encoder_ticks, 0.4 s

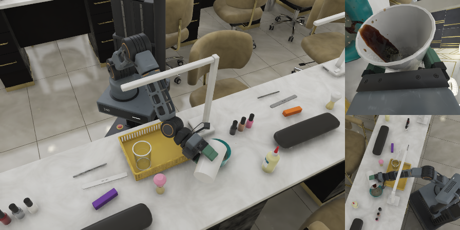R joints -51 36 97 145 31 -62, 428 546 106, 35 90 -28, 15 24 96, 84. Torso joints 365. Camera 1021 594 973, -65 -21 -73, -33 94 2
1465,2458,3152,3703,2400,1348,84,365

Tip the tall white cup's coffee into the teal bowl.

1461,2452,3158,3725,2410,1287,74,365
